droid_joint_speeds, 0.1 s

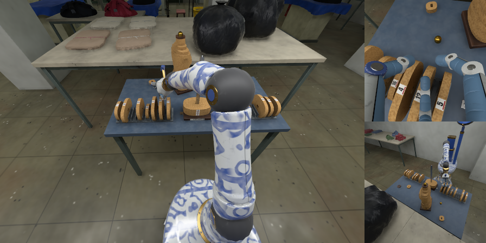R joints -2 26 16 97 -1 8 122, 696 186 166, 71 29 -64, -10 -86 -50, 39, tips 0 -27 147, 24 14 147, -24 14 147. Torso joints 342. Base. Head -7 49. Camera 18 142 644, 66 -8 -75, -12 -99 0

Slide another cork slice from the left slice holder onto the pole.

[-1.33, -0.23, -1.02, 0.03, -1.10, 0.80, 0.92, 0.73, 0.000, 0.000, 0.000, 0.000, 0.000, 0.000, 0.000, 0.000, 0.000, 0.000, 0.000, 0.000, 0.00, 0.00, 0.00]
